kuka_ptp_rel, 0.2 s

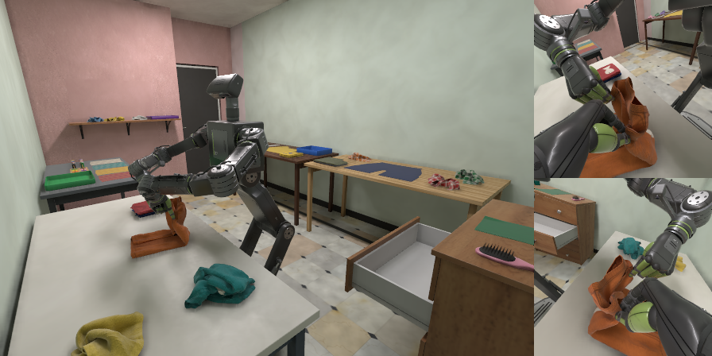R joints 61 39 -73 100 102 -67 -28, 365 -57 921, -35 3 -94, 9 100 0, 0, tips 16 44 124, 17 59 125, 5 48 125, -13 47 122, -28 49 109. L joints 70 37 -85 93 115 -69 -42, 372 70 922, -36 4 -93, 10 100 0, 0, tips 14 -43 125, 16 -56 127, 7 -45 63, -10 -43 56, -22 -42 51. Torso joints 463. Base. Camera 656 1139 1370, -57 -77 -27, -80 60 -2

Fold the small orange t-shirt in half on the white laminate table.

R: PTP_REL {A1 -0.20, A2 0.32, A3 0.09, A4 0.84, A5 0.04, A6 0.29, A7 0.40}
L: PTP_REL {A1 0.06, A2 0.44, A3 -0.02, A4 0.97, A5 -0.22, A6 0.32, A7 0.46}
SET_base({forward 31.4, left -1.6, turn_left 0.11})
